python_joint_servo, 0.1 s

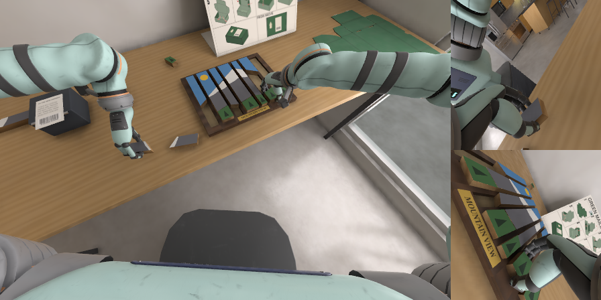R joints 93 61 -84 106 71 -59 51, 594 -136 831, 15 -20 -97, 76 65 -1, 39, tips 12 14 104, 20 65 105, 6 66 106. L joints 89 82 -78 120 163 -112 -78, 358 256 867, 0 0 -100, 98 20 0, 25, tips 13 -21 105, 21 -58 106, 5 -59 105. Torso joints 152. Base. Camera 193 4 1238, 41 3 -91, 5 -100 -1
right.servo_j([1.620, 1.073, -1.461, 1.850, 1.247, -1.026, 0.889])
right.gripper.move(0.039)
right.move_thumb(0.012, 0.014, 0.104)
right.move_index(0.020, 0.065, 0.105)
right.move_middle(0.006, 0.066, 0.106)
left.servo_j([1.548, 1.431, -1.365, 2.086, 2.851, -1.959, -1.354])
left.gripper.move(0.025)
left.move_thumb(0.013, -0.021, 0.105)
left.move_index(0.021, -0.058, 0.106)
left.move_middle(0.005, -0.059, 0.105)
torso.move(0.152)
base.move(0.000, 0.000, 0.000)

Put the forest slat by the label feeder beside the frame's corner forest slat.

right.servo_j([1.614, 1.085, -1.458, 1.860, 1.246, -1.017, 0.889])
right.gripper.move(0.040)
right.move_thumb(0.013, 0.013, 0.104)
right.move_index(0.020, 0.066, 0.105)
right.move_middle(0.006, 0.067, 0.105)
left.gripper.move(0.010)
left.move_thumb(0.014, -0.038, 0.100)
left.move_index(0.020, -0.049, 0.103)
left.move_middle(0.005, -0.051, 0.102)
